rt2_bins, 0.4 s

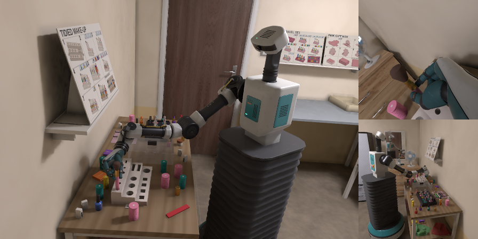R 701 -90 120, 0 92 -40, 100 0 -1, 2, tips 15 35 124, 16 59 126, 7 45 63, -11 43 56, -22 42 50. Base. Camera 958 749 751, -49 -78 -39, -86 51 8

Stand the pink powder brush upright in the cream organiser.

0 128 128 119 128 128 128 254 128 128 128 128 128 128 128 128 128 128 128 128 128 128 128 128 128 128
